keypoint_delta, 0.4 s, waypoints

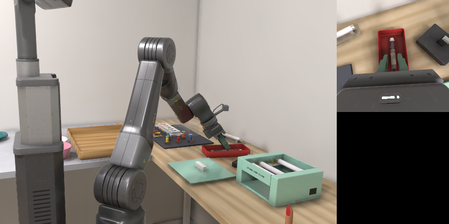R 256 443 1399, 58 81 12, 20 0 -98, 26. Base. Camera 480, 1 21 98, 100 -3 0

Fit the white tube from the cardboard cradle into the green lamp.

R530463538473512512454529503 B500500500
